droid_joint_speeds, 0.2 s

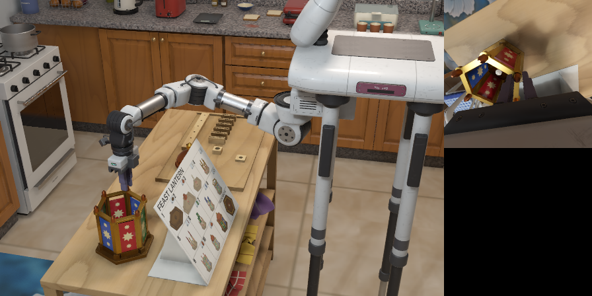R joints 13 104 -89 84 -76 91 81, 731 293 196, 0 2 -100, -15 -99 -2, 19. Torso joints 669. Base. Camera 53 1685 1181, 22 -84 -49, -97 -24 -2

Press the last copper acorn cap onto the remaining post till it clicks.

[0.01, 0.01, 0.00, 0.04, -0.02, -0.02, 0.03, 0.83, 0.000, 0.000, 0.000, 0.00]
